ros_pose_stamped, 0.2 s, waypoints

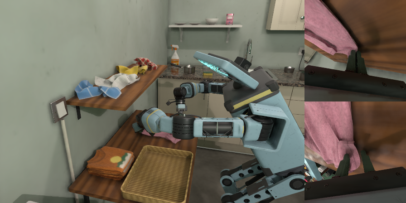R 467 -139 822, -12 40 -91, 24 -88 -42, 31. L 696 50 827, 30 -58 -76, 73 65 -21, 2. Base. Camera 321 1162 1491, 24 -90 -37, -97 -26 -1
right_pose: {position: {x: 0.4667, y: -0.1392, z: 0.8218}, orientation: {x: -0.968, y: -0.129, z: 0.032, w: 0.213}}
right_gripper: {position: 0.0307}
left_pose: {position: {x: 0.6962, y: 0.0502, z: 0.8273}, orientation: {x: 0.350, y: 0.869, z: -0.228, w: 0.265}}
left_gripper: {position: 0.0021}
base: {forward: 0.0000, left: 0.0000, turn_left: 0.000}

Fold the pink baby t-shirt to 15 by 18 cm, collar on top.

right_pose: {position: {x: 0.4667, y: -0.1392, z: 0.8178}, orientation: {x: -0.967, y: -0.126, z: 0.031, w: 0.219}}
right_gripper: {position: 0.0107}
left_pose: {position: {x: 0.6960, y: 0.0503, z: 0.8271}, orientation: {x: 0.352, y: 0.868, z: -0.231, w: 0.266}}
left_gripper: {position: 0.0000}
